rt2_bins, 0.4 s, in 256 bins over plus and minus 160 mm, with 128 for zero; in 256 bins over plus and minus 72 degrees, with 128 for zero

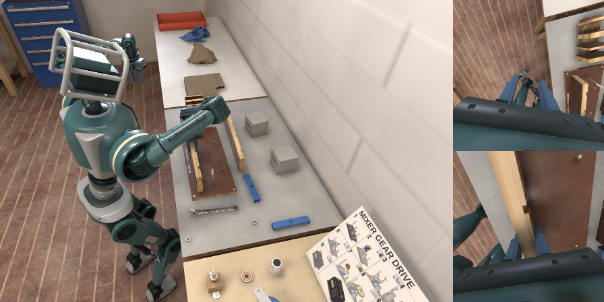R 389 -42 96, 1 -1 -100, 87 -50 1, 24. L 382 397 293, 1 1 -100, 56 -83 0, 42. Base. Camera -218 -939 1065, 50 54 -68, 73 -68 1

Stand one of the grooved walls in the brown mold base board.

0 128 128 126 128 128 128 252 128 128 128 128 128 128 159 128 128 128
